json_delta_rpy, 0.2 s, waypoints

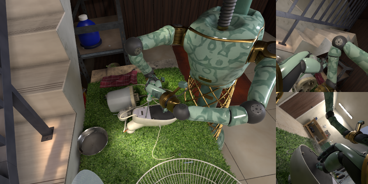R 285 -113 100, 36 35 -86, 37 79 48, 5, tips 13 32 103, 18 50 105, 4 50 105. L 298 -159 290, -84 -54 -10, -53 84 -8, 0, tips 30 -57 88, 16 -32 54, 5 -32 51. Camera 730 144 740, -52 -48 -71, -60 79 -10

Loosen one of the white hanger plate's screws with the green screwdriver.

{"right": {"position": {"x": 0.5, "y": -0.1, "z": -5.7}, "rotation": {"roll": 0.1, "pitch": 0.1, "yaw": 0.0}, "grip": 0.31, "thumb": {"thumb_x": -0.8, "thumb_y": -18.5, "thumb_z": 3.3}, "index": {"index_x": 0.0, "index_y": -0.8, "index_z": -0.1}, "middle": {"middle_x": 0.0, "middle_y": -0.8, "middle_z": 0.0}}, "left": {"position": {"x": 12.1, "y": -15.9, "z": 0.0}, "rotation": {"roll": -2.3, "pitch": 4.7, "yaw": 21.7}, "thumb": {"thumb_x": -1.7, "thumb_y": -4.7, "thumb_z": -3.0}, "index": {"index_x": 0.5, "index_y": -3.4, "index_z": -3.9}, "middle": {"middle_x": 0.0, "middle_y": -2.3, "middle_z": -3.9}}}
